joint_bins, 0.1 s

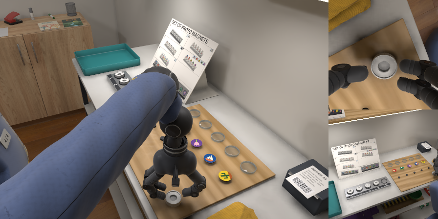R joints 155 60 -143 124 -81 26 -8, 574 -452 44, 1 0 -100, -86 50 -1, 44, tips 0 -34 159, 15 33 160, -15 33 160. Torso joints 372. Base. Camera 338 -868 672, 36 74 -57, 90 -44 0

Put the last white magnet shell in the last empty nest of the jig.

127 129 128 129 128 127 128 74 128 128 128 128 128 128 128 128 128 128 128 128 128
